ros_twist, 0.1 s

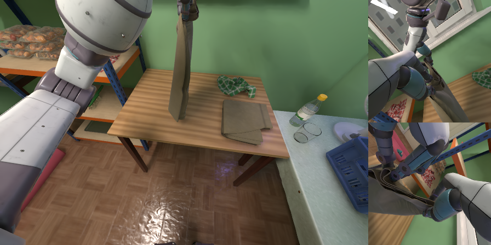R 874 -19 1289, 46 -4 -89, 9 100 0, 0, tips 25 44 155, 30 65 155, 11 61 155. L 740 -5 1281, 37 -3 -93, -92 8 -37, 0, tips 22 -44 154, 31 -64 155, 5 -59 154. Base. Head 0 52. Camera 212 0 1385, 62 0 -78, 0 -100 0

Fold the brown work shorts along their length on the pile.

right_twist: {linear: {x: 0.000, y: 0.000, z: 0.000}, angular: {x: 0.00, y: 0.00, z: 0.00}}
right_gripper: {position: 0.000}
right_thumb: {thumb_x: 0.000, thumb_y: 0.000, thumb_z: 0.000}
right_index: {index_x: 0.000, index_y: 0.000, index_z: 0.000}
right_middle: {middle_x: 0.000, middle_y: 0.000, middle_z: 0.000}
left_twist: {linear: {x: 0.000, y: 0.000, z: 0.000}, angular: {x: 0.00, y: 0.00, z: 0.00}}
left_gripper: {position: 0.000}
left_thumb: {thumb_x: 0.000, thumb_y: 0.000, thumb_z: 0.000}
left_index: {index_x: 0.000, index_y: 0.000, index_z: 0.000}
left_middle: {middle_x: 0.000, middle_y: 0.000, middle_z: 0.000}
cmd_vel: {linear: {x: 0.000, y: 0.000}, angular: {z: 0.00}}
head: {pan: 0.00, tilt: 0.00}
